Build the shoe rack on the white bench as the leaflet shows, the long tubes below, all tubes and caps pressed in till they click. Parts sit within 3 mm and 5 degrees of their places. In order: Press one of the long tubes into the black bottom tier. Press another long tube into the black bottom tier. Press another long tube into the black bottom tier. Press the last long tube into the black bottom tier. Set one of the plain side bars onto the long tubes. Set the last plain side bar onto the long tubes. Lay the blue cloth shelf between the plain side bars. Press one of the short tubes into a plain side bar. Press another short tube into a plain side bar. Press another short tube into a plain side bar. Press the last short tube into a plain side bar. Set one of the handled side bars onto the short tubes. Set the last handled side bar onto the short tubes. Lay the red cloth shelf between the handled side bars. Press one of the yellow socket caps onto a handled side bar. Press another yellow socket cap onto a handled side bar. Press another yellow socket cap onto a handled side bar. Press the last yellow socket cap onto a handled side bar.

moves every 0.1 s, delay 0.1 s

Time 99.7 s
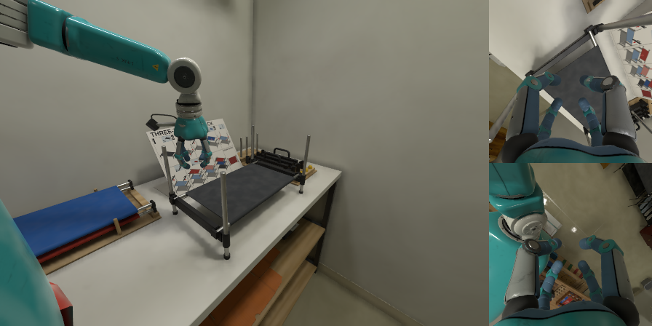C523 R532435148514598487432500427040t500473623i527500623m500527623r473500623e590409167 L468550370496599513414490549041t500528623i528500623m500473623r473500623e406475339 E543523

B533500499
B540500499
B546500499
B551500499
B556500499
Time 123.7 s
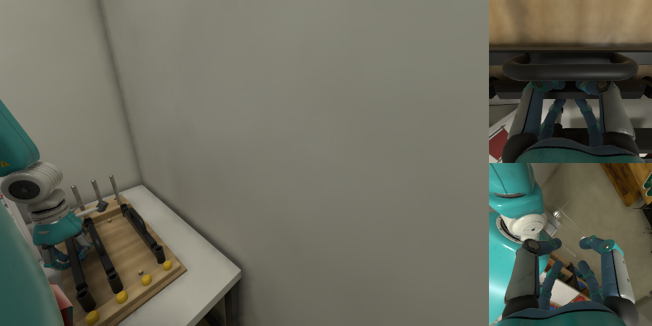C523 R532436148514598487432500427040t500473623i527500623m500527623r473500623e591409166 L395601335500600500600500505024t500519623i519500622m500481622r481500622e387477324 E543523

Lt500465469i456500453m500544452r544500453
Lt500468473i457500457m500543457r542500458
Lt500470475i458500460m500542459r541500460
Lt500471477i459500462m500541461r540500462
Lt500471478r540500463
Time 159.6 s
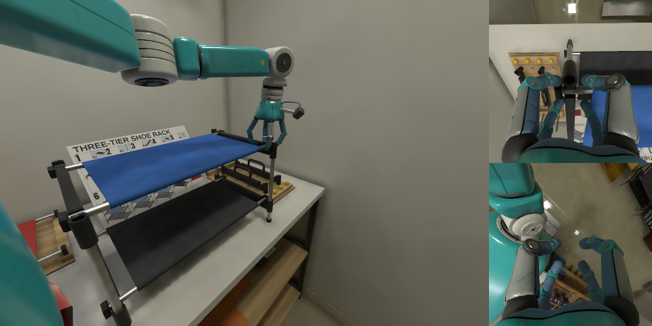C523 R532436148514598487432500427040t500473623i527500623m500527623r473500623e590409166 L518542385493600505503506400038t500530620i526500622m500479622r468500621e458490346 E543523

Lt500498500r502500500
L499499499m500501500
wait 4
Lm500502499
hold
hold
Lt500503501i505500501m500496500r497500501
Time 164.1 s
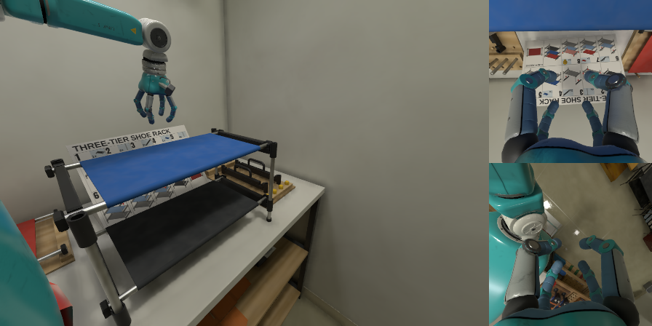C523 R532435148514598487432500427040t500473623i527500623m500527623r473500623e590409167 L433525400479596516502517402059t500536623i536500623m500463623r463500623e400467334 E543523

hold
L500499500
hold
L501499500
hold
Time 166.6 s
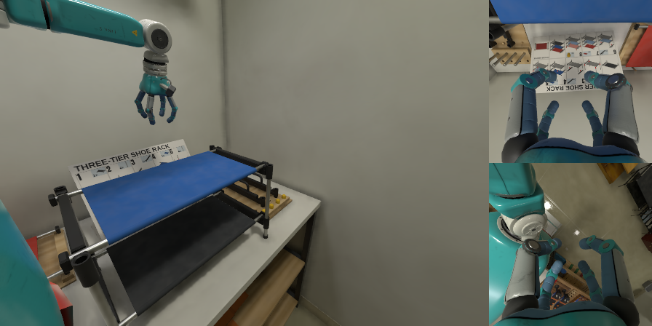C523 R532436148514598487432500427040t500473623i527500623m500527623r473500623e590410165 L433525400479596517502517402059t500536623i536500623m500463623r463500623e400470334 E543523

B542500501
B549500501
B555500501
B560500501
B565500500
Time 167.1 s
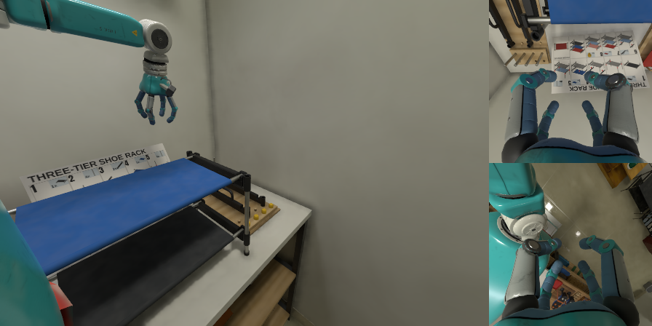C523 R532436148514598487432500427040t500473623i527500623m500527623r473500623e589409163 L433525400479596517502517402059t500536623i536500623m500463623r463500623e398470332 E543523

B567500500
B569500500
B570500500
B568500500
B565500499
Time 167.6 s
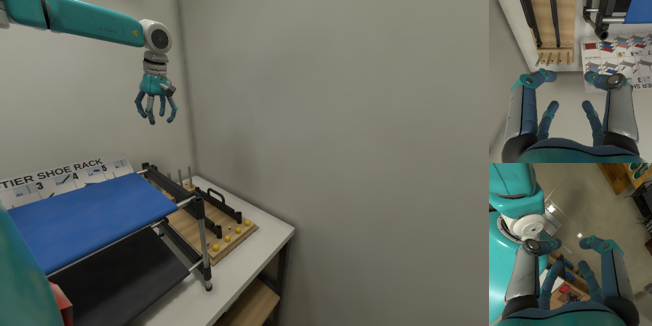C523 R532436148514598487432500427040t500473623i527500623m500527623r473500623e590409165 L433525400479596516502517401059t500536623i536500623m500463623r463500623e400470334 E543523

R498499498 B562500499
B558500499
B553500500
B546500500
B538500499
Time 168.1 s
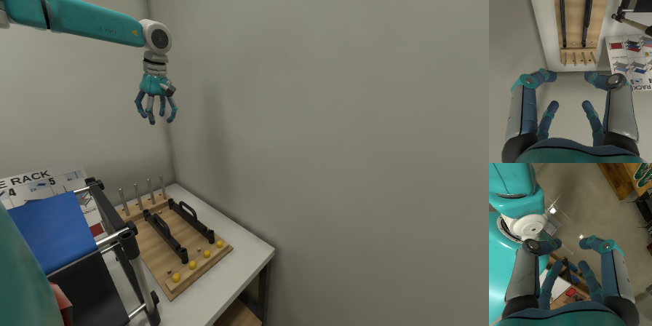C523 R532436148514598486432500427040t500473623i527500623m500527623r473500623e590409164 L433525400479596516502517401059t500536623i536500623m500463623r464500623e399470334 E543523

B531500499
B522500500
B513500500
hold
hold
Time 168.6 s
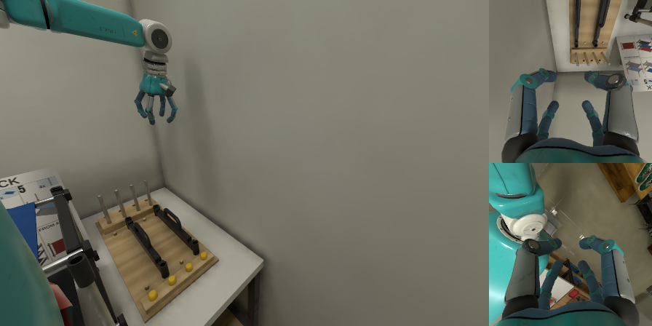C523 R532436148514598486432500427040t500473623i527500623m500527623r473500623e590409164 L433525400479596516502517401059t500536623i536500623m500463623r463500623e399470333 E543523

hold
hold
hold
L498504502500497499500t500494500i494500500m500505500r506500500
L493510502500493498500t500488500i488500500m500511500r512500500
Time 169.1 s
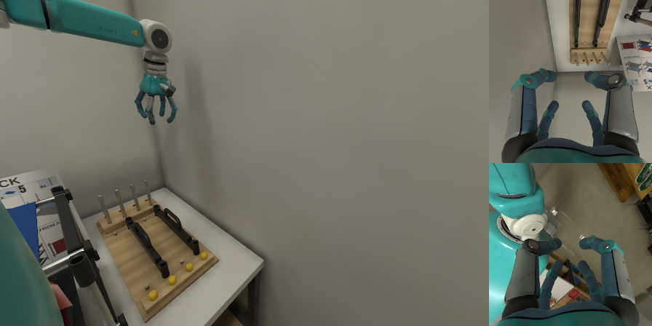C523 R532436148514598487432500427040t500473623i527500623m500527623r473500623e590409165 L433525400479596516503517402059t500536623i536500623m500463623r464500623e400470334 E543523

L488518504501488497500t500488500i488500500m500511500r512500500
L485525506501484496500t500495500i490500500m500511500r511500500
L484529507501483496500t500495500m500504500r505500500
L484529506502482496500m500504500r504500500
L482527505503482496500t500496499i495500498m500504499r505500498
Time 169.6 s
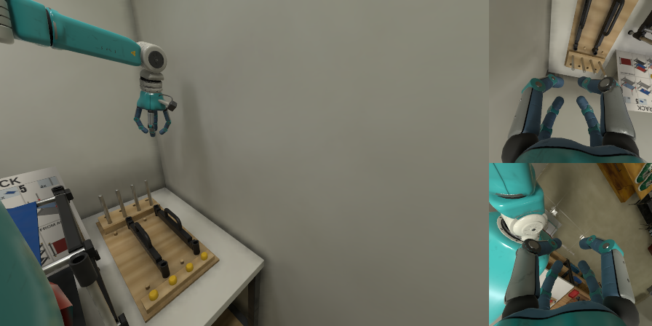C523 R532436148514598487432500427040t500473623i527500623m500527623r473500623e590409165 L425540403481598512533518407032t500522623i522500623m500476623r478500623e400476335 E543523

L481527503503482496500t500489495i483500492m500517493r517500492
L480526501503482496500t500498499i497500499m500502499r503500499
L479526500503482496500t500493498i491500497m500508497r508500497
L477524497503483496500t500505503i509500504m500494504r492500504
L475521494504483497500t500505502m500495503
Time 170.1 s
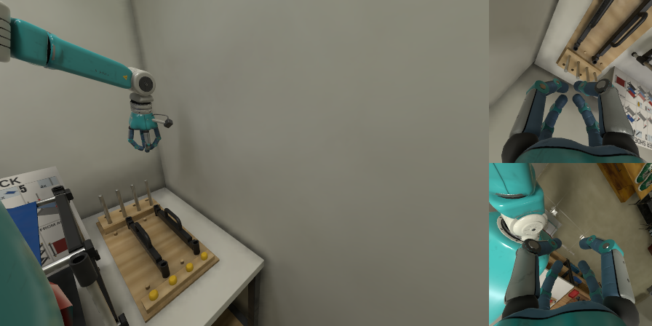C523 R532436148514598487432500427040t500473623i527500623m500527623r473500623e590409165 L416554404484598511561519423016t500515621i512500620m500485620r487500620e399480334 E543523

L473518491504482497500i508500503
L474517488504482497500
L473516487504482497500
L473515486504482497500
L473514485504483498500
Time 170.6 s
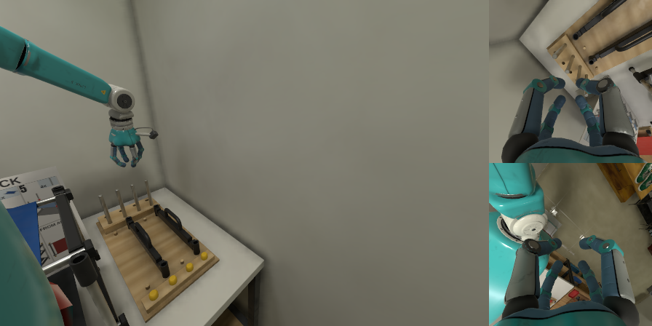C523 R532436148514598487432500427040t500473623i527500623m500527623r473500623e590409165 L401564399486598514584519450027t500521623i520500623m500480623r480500623e393480329 E543523

L473514484504483498500
L473514484505482498500
L474514485505482499500
L475515484504483499500
L476516485504483499500
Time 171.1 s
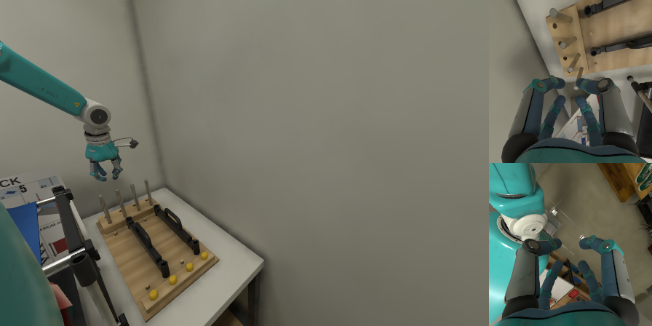C523 R532436148514598487432500427040t500473623i527500623m500527623r473500623e591409165 L385574390483597517597519486027t500521623i520500623m500480623r480500623e387477324 E543523

L480517488504484500500
L486517491504487500500
L493514495502492500500
L498511498501496500500
L500506499
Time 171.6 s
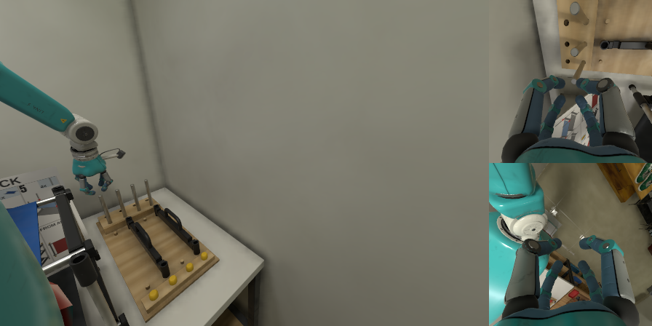C523 R532436148514598487432500427040t500473623i527500623m500527623r473500623e591409165 L379582386480596518598519506027t500521623i520500623m500480623r480500623e386480323 E543523

L500502500
hold
hold
hold
hold
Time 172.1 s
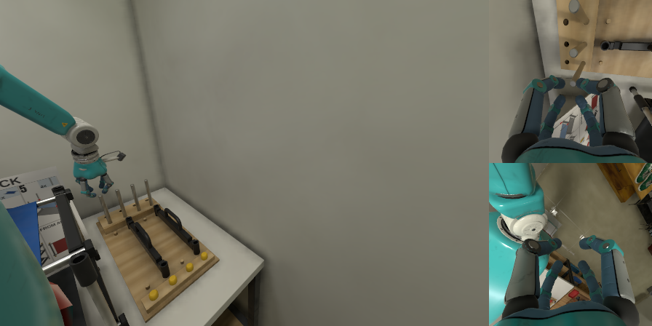C523 R532436148514598487432500427040t500473623i527500623m500527623r473500623e591409165 L379583386480596519598519507027t500521623i520500623m500480623r480500623e386482323 E543523

hold
hold
hold
L500504501
L500512502500500501500
L499523501
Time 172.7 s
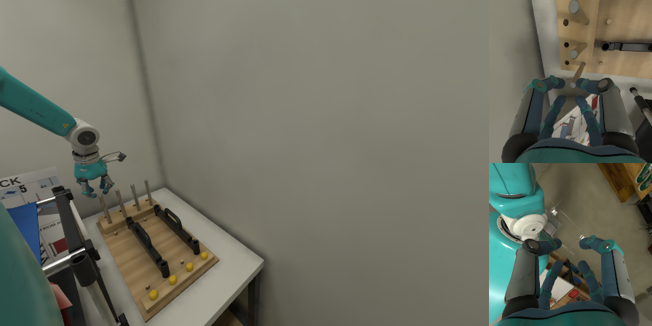C523 R532436148514598487432500427040t500473623i527500623m500527623r473500623e590409165 L379586386479596519598520507027t500521623i520500623m500480623r480500623e386485324 E543523

L499532500
L499536500
L499536499
L500530499500500500500
L500523499
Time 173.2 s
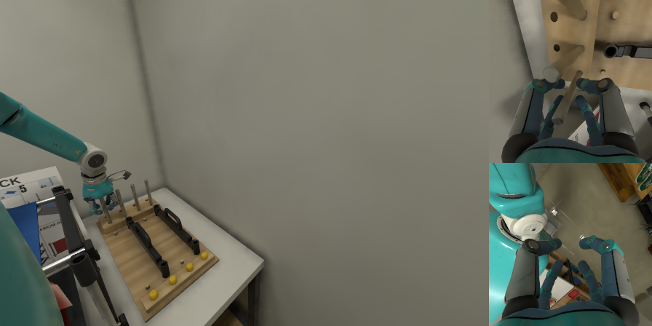C523 R532436148514598487432500427040t500473623i527500623m500527623r473500623e591409165 L379603386479596518598520507027t500521623i520500623m500480623r480500623e390500324 E543523

L500515500
L499509500
L499503500
hold
hold
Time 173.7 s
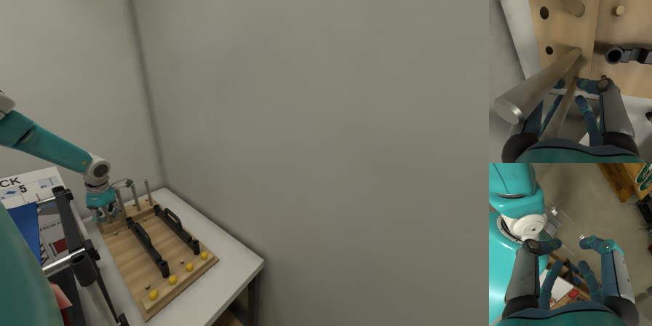C523 R532436148514598487432500427040t500473623i527500623m500527623r473500623e590409165 L378609387479596518598520507027t500521623i520500623m500480623r480500623e394508324 E543523

hold
Lt500495500i495500500m500505500r505500500
L500500499
Lt500495500i495500500m500505500r505500500
Lt500495500i495500500m500505500r505500500
Lt500495500i495500500m500505500r505500500
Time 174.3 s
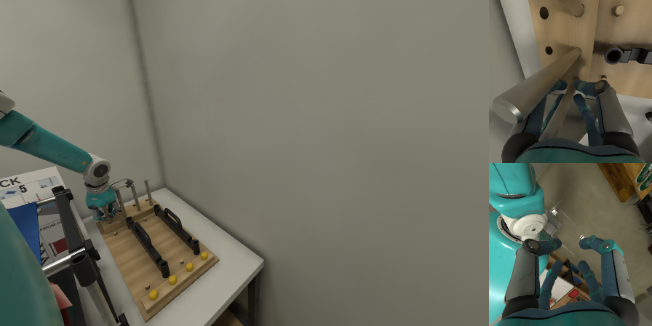C523 R532436148514598487432500427040t500473623i527500623m500527623r473500623e590409165 L379609387479596519598520507018t500515623i516500623m500484623r484500623e394508324 E543523

Lt500495500i495500500m500505500r505500500
Lt500499500
Lt500487492i480500488m500520488r519500488
Lt500477482i467500471m500533471r532500472
Lt500473478i463500463m500537463r536500464
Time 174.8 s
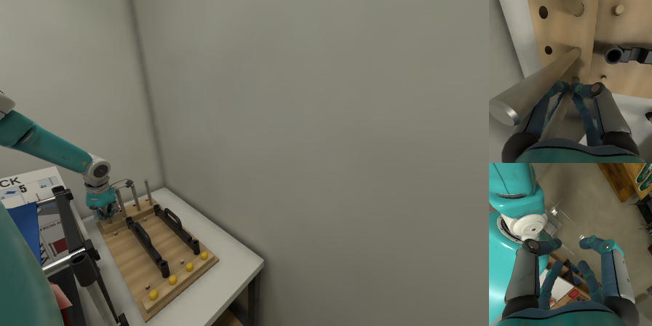C523 R532436148514598487432500427040t500473623i527500623m500527623r473500623e590409165 L379609386479596518598520507006t500510622i511500623m500489623r491500622e394508324 E543523

Lt500475480r535500467
Lt500473477i461500458m500539458r537500462
Lt500472475i460500454m500540454r538500459
Lt500472474i459500452m500541452r538500457
hold
L500495500t500471474i459500451m500541451r539500456
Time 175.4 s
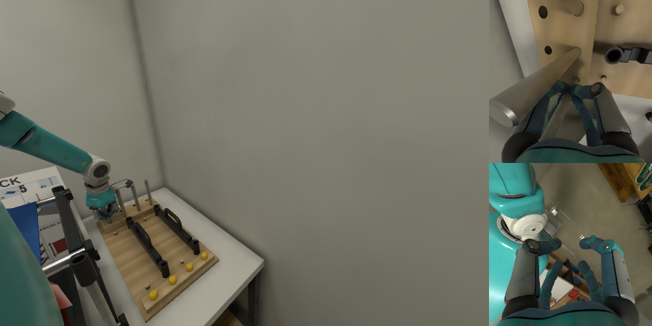C523 R532436148514598487432500427040t500473623i527500623m500527623r473500623e590409165 L379609386479596518598520507005t500508620i510500622m500490622r492500621e394508324 E543523

L500489500t500471473i459500449m500541449r539500454
L500480500500499500500m500542448
L500471501500497500500
L501465501500493500500
L502461501500487500500
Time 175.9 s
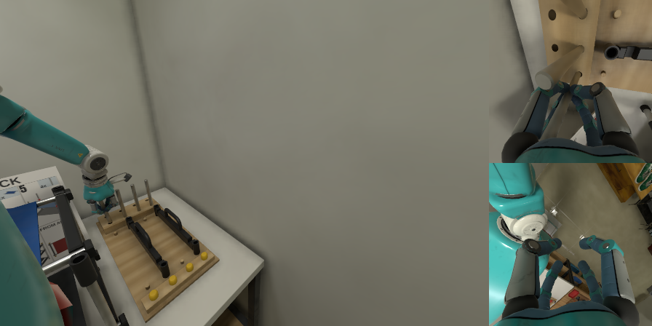C523 R532436148514598487432500427040t500473623i527500623m500527623r473500623e591409165 L378601387479596518598520509005t500508620i510500622m500490622r492500621e390500324 E543523

L503459501500483500500
L504458502500482500500
L505459503500482500500i458500448m500542447
L506459504500482499500
L507459503500482500500
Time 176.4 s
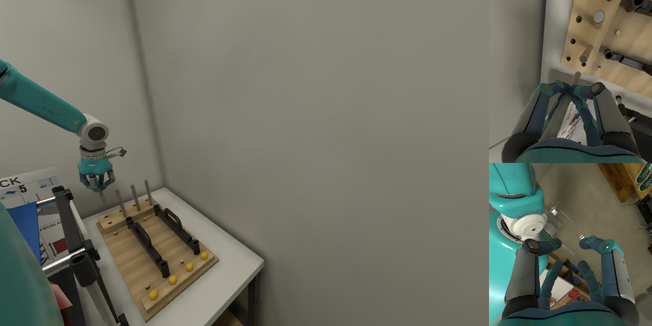C523 R532436148514598487432500427040t500473623i527500623m500527623r473500623e590409165 L380580387474596511591520537005t500508620i510500622m500490622r492500621e388482325 E543523

L507459504500482500500
L508460504500482500500
L509460504500482500500
L510460504499482500500t500471475r539499455
L511460504499482500500
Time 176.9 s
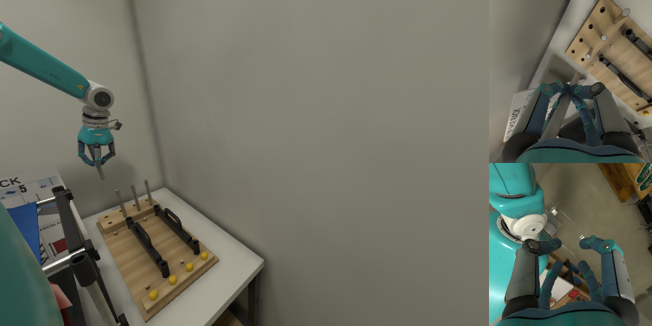C523 R532436148514598487432500427040t500473623i527500623m500527623r473500623e590409165 L384558389472596502573520566005t500508620i510500622m500490622r492500621e389471326 E543523

L511460503500482500500
L511460503500482501500
L512461502500482501500
L513461501500482500500t500472475i459499448m501541447r539499456
L513460499500482500500
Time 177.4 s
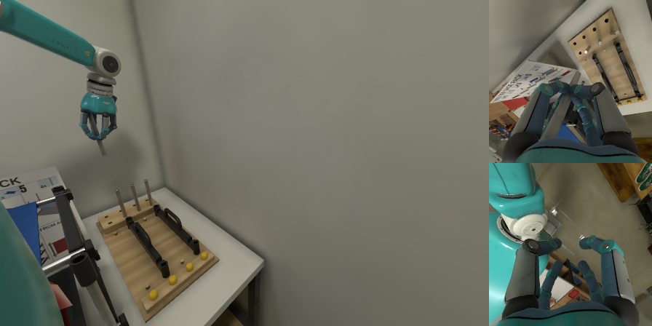C523 R532436148514598487432500427040t500473623i527500623m500527623r473500623e590409165 L391536391473596492546521586005t500508620i510500622m500490622r492500621e392465327 E543523

L514461497500481500500
L514462495500481501500
L514463492500482501500
L514464487500482500500i459499447m501541446r539499455
L513467481500482500500t501472475i459499447m501541446r539499455
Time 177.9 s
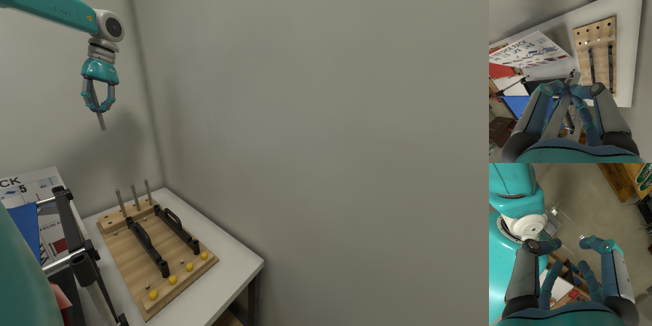C523 R532436148514598487432500427040t500473623i527500623m500527623r473500623e590409165 L398516388476596483513521597005t500508620i510500622m500490622r492500621e393462327 E543523

L510474474500482500500t501472475i459499447m501541446r539499456
L505486467500483500500t501472475i459499447m501541445r539499455
L499498464500483500500t501472475i459499446m501541445r539499455
L495508463500482499500t501472475i458499446m501541445r539499455
L492516465500481499500i458499447m501541445r539499456
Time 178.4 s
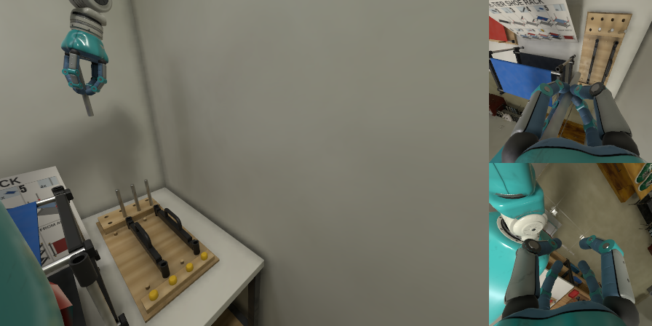C523 R532436148514598487432500427040t500473623i527500623m500527623r473500623e590409165 L402506371484596476478520595005t500508620i510500622m500490622r492500621e391442314 E543523

L490521467500481500500t501472476i458499447m501541445r539499456
L489524470501482500500t501472476i458499447m501541445r539499456
L488526472501483499500t501472476i458499446m501541444r539499456
L488527473500482499500t501472476i459499446m501541444r539498456
L488529474500482500500t501472476i459499446m501541444r539498456
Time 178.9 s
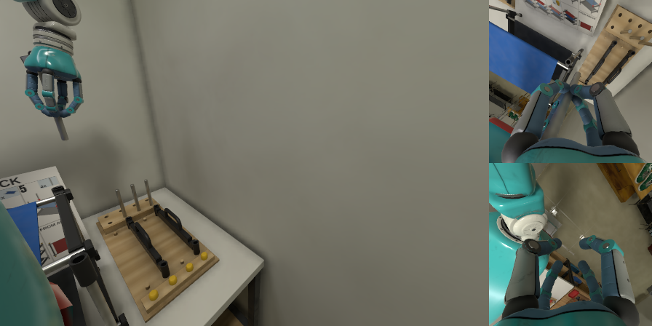C523 R532436148514598487432500427040t500473623i527500623m500527623r473500623e590409165 L398518356493596473449520584005t500508620i510500622m500490622r492500621e392434306 E543523

L489528479500484500500t501472476i459499446m501541444r539498456e497501497
L492526484500486500500t501472476i459499446m501541444r539498456e496505500
L495521490500490500500t501473476i459499446m501541444r539498456
L497515495500494500500t501473477i459499446m501541444r539498457
L499509499t501473477i458499446m501541444r539498457
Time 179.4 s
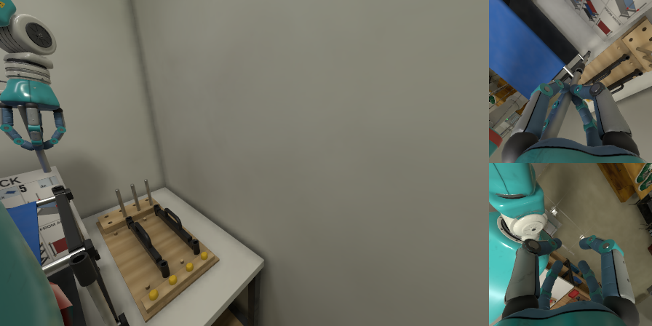C523 R532436148514598487432500427040t500473623i527500623m500527623r473500623e591409165 L393532345501596472428520566005t500508620i510500622m500490622r492500621e391434305 E543523

L500504500t501472476i458499445m501541443r539498456
L500501500t501473476i458499445m501541443r539498456
Lt501473477i458499445m501541443r539498457
Lt501473477i458499445m501541443r539498457
Lt501473477i458499445m501541443r539498457
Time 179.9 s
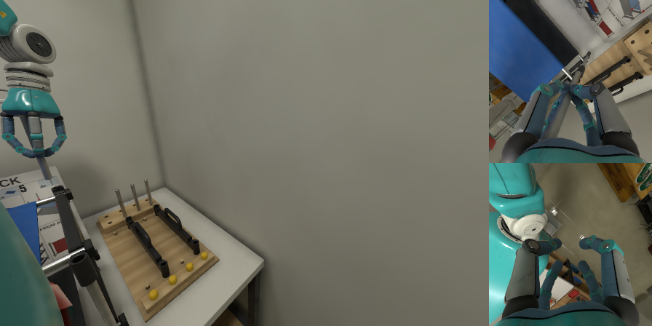C523 R532436148514598487432500427040t500473623i527500623m500527623r473500623e590409165 L393536345502596472426520564005t500508620i510500622m500490622r492500621e390435306 E543523

Lt501473477i458499445m501541443r539498457
L502501499501500499500t501473477i458499444m501541442r539498457
L506504498501500497500t501473477i458499444m501541442r539498457
L507506498501500496500t501473477i458499444m501541442r539498457
L504507498t501473478i459499445m501541443r539498458
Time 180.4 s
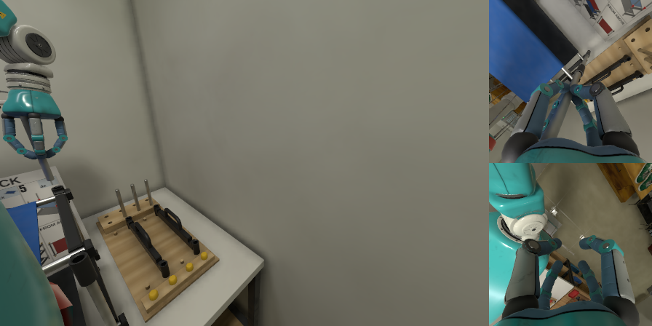C523 R532436148514598487432500427040t500473623i527500623m500527623r473500623e590409165 L394537345504596473427521565005t500508620i510500622m500490622r491500621e390436307 E543523

L500507499t501473478i459499445m501541443r539498458
L499507500t501473477i458499444m501541442r539498457
L500507500t501473478i459499445m501541443r539498458
L500505499t501473478i459499446m501541444r538498458
L500503500t501473478i459499445m501541443r538498458
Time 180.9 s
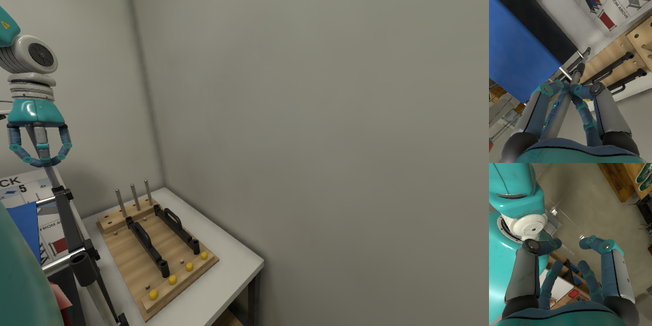C523 R532436148514598487432500427040t500473623i527500623m500527623r473500623e590409165 L395541344505596473427522565005t500508620i510500622m500490622r491500621e390438308 E543523

Lt501474479i459499445m501541443r538498459
Lt501474478i459499445m501541443r538498459
Lt501474478i459499445m501541443r538498459
Lt501474479i459499445m501541443r538498459
L500500500t501474478i459499444m501541441r538498458
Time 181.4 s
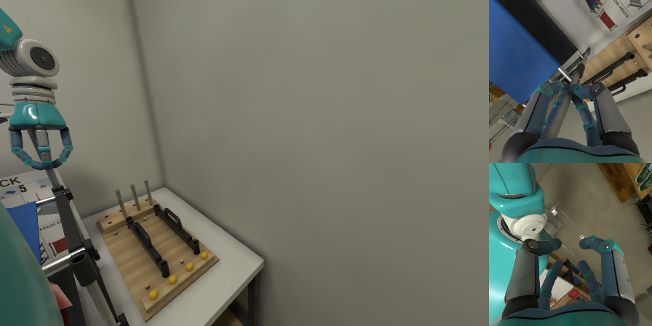C523 R532436148514598487432500427040t500473623i527500623m500527623r473500623e590409165 L395542344505596473427522565005t500508620i510500622m500490622r491500621e390438309 E543523

L500505499t501474478i459499444m501541441r538498458
L500509499t501474479i459499445m501541443r538498459
L500510500t501474478i459499444m501541442r538498458
L499510500t501474479i459499445m501541442r538498459
L499510499t501474479i459498445m501541442r538498459
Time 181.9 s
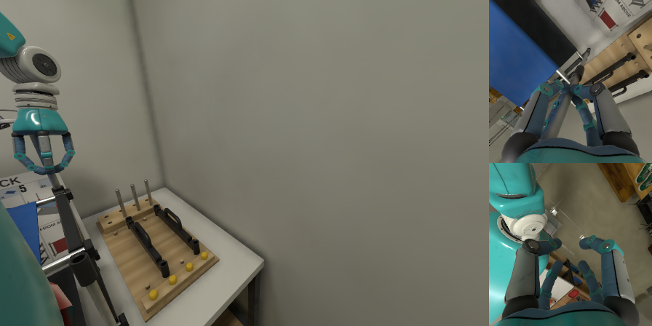C523 R532436148514598487432500427040t500473623i527500623m500527623r473500623e590409165 L395546344505596473427522565005t500508620i510500622m500490622r491500621e389440310 E543523

L500512499t501474479i459499445m501541443r538498459
L500512499t500470471i459500450m500541450r540500452
hold
Lt500470470i458500448m500542448r540500451
Lt500469469i458500446m500542446r540500449
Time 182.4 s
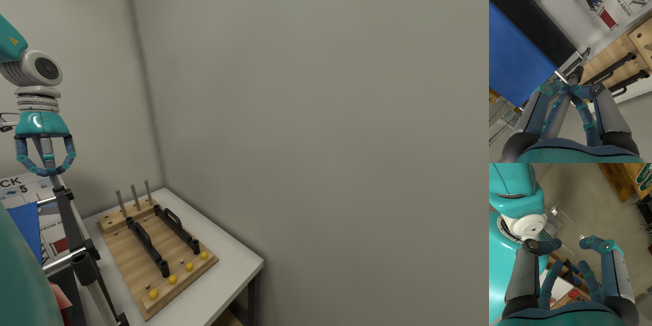C523 R532436148514598487432500427040t500473623i527500623m500527623r473500623e590409166 L395546345506596473427523565004t500508620i510500622m500490622r492500620e389441312 E543523

L500511498t500475478i462500462m500538462r535500464
L500507498t500490494i483500490m500517490r515500490
L500502498t500501500i500500501m500500501r499500500
L500498499t500502500i501500500m500499500r498500500
L500496499t500503500i502500500m500498500r498500500
L500496498t500503500i503500499m500497499r497500500
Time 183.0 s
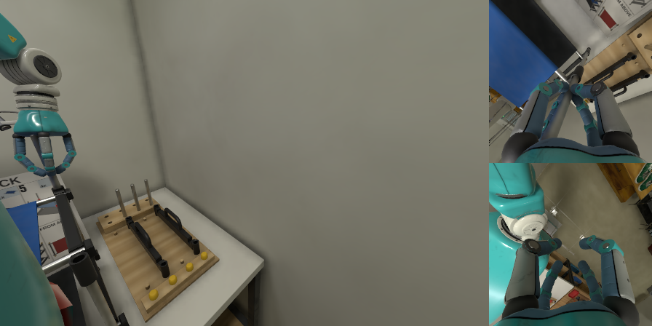C523 R532435148514598487432500427040t500473623i527500623m500527623r473500623e590409165 L395546345506596473427523565009t500510621i512500623m500487623r489500621e389440310 E543523

Lt500508501i507500499m500493499r492500500
Lt500508502i507500500m500493500r491500501
Lm500495501r493500502
Li503500501
L500496500t500501501
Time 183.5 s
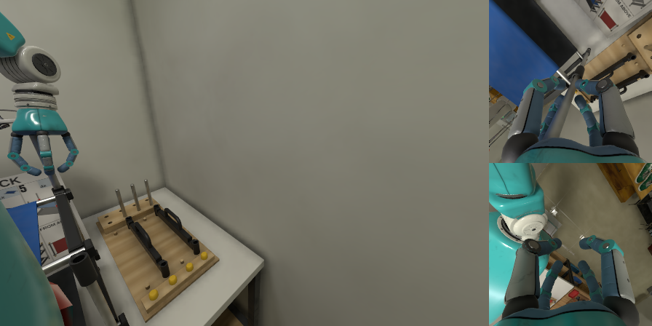C523 R532435148514598487432500427040t500473623i527500623m500527623r473500623e590409165 L395545344505596473427522565025t500519622i519500622m500480622r481500622e389440310 E543523

L500490500
L500482500
L500473500
L500464500
L500456500
